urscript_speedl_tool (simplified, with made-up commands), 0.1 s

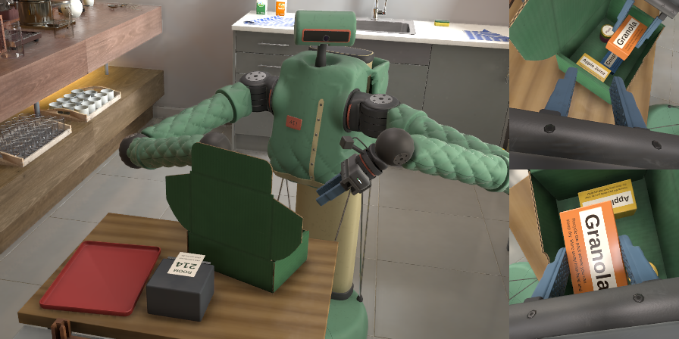R 11 766 1390, 47 83 -29, -52 0 -85, 57. L 182 644 1292, -74 66 8, 11 1 99, 40. Base. Camera 884, 1 41 91, 100 -3 0

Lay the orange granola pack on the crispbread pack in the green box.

right: speedl(in_tool([-0.094, 0.003, 0.126, 0.00, 0.00, 0.00]), a=5)
right: rq_move(134)
left: speedl(in_tool([0.000, 0.000, 0.000, 0.00, 0.00, 0.00]), a=5)
left: rq_move(162)
set_base([0.000, 0.000, 0.00])
